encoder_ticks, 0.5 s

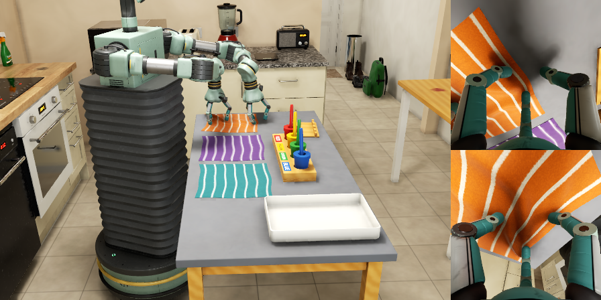R joints 86 -13 -104 95 -123 92 59, 333 161 15, 0 0 -100, -93 -38 0, 83, tips 0 -49 146, 43 25 146, -43 25 147. L joints 74 40 -85 104 -147 106 53, 519 209 19, 16 7 -98, 91 37 17, 54, tips 0 35 146, 30 -18 146, -30 -17 147. Torso joints 386. Base. Camera 1113 -1667 739, -34 85 -41, 93 36 -3
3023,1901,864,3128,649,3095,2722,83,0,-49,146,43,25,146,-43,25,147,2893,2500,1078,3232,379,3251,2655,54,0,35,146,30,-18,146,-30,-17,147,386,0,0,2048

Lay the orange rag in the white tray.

3022,1901,861,3128,645,3094,2725,40,0,-30,144,23,13,145,-23,14,145,2893,2500,1078,3232,379,3251,2655,56,0,35,146,30,-18,147,-32,-20,147,386,0,0,2048
